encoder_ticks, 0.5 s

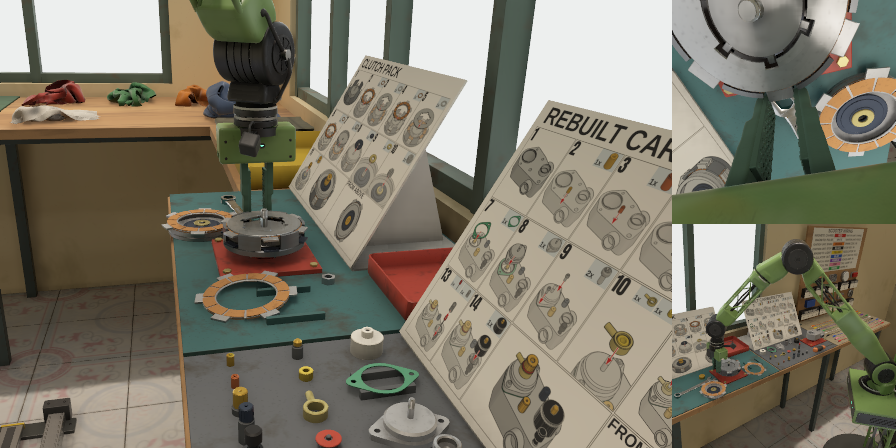R joints -10 41 102 0 37 -41, 852 134 851, 1 0 -100, -78 63 -1, 19. Torso joints 558. Base. Camera 185 -480 1154, 77 54 -33, 58 -81 4
1938,2512,3207,2043,2469,1579,19,558,0,0,2048

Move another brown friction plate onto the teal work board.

1929,2490,3186,2041,2516,1596,0,558,0,0,2048
